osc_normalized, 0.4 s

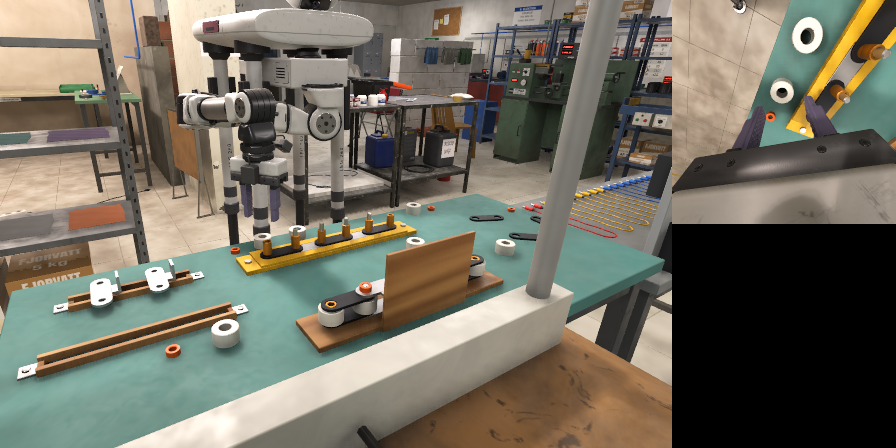R 526 -345 81, 0 0 -100, 83 55 0, 55. Base. Camera 1289 -702 399, -75 54 -38, 58 81 2

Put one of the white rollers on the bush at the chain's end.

[-0.012, 0.000, -0.012, -0.002, -0.005, 0.018, 0.00, 0.000, 0.000, 0.000]
